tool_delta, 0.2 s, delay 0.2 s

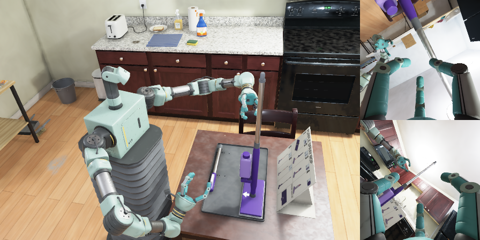R -12 1042 962, 54 -62 58, 36 -45 -82, 96, tips 0 -56 146, 48 28 146, -48 28 147. L 260 904 1239, -10 20 -97, 99 1 -10, 45, tips 0 30 147, 26 -15 146, -27 -15 146. Base. Camera 2166, -5 59 80, 100 8 0

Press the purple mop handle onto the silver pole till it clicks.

R500500500500500500501t500500500i499500500m500500500 L616455458512547498499t500500500i500500500m500500500 B500500500
